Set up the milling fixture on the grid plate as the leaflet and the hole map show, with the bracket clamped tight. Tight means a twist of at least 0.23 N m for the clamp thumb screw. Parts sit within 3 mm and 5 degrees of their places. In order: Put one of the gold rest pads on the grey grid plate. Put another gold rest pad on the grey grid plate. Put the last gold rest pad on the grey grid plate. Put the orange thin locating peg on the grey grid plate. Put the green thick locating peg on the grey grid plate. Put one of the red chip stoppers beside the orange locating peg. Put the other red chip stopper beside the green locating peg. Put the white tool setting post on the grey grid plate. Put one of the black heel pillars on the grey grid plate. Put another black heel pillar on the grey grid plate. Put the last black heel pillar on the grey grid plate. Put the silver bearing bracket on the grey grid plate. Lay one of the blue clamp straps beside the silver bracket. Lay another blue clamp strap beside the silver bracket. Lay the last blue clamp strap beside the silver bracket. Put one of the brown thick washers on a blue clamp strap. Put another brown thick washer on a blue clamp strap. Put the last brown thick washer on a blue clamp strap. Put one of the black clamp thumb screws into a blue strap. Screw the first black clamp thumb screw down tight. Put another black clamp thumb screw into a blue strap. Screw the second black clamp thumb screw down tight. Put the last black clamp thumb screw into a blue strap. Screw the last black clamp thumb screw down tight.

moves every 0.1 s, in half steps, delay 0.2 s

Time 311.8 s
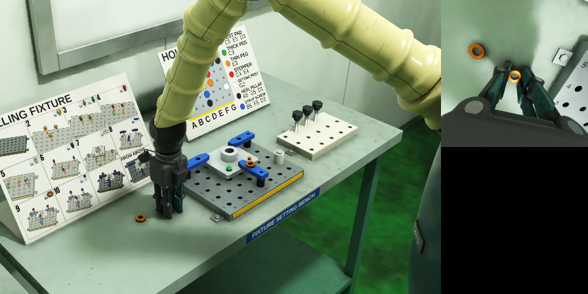C532 R478726537501600500571500571022e518563494

R509422516500490500500
R518416532500488500500
R526426553500488500500e539450518
R533444572500486500500
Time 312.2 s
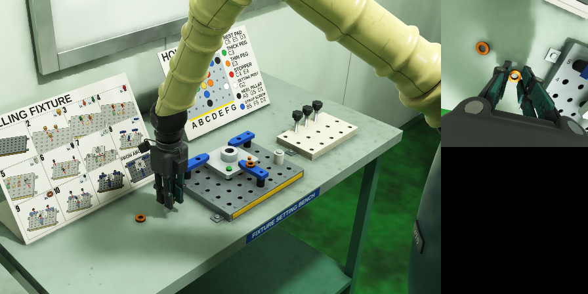C532 R479716538500600500568500573022e523556493

R538464583499486498500
R540476586500486500500
R543486590502486499500
R540490586502486499500
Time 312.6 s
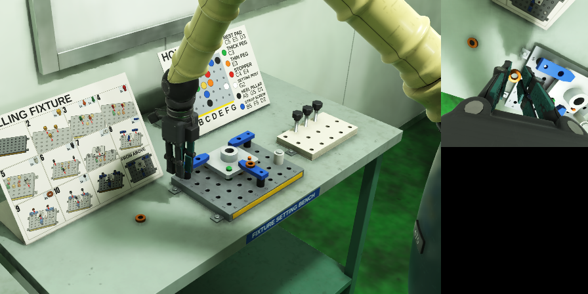C532 R485703552500600499560500580022e531547501

R533500572502488499500e514502554
R523510550502492499500
R514524525
R504530505
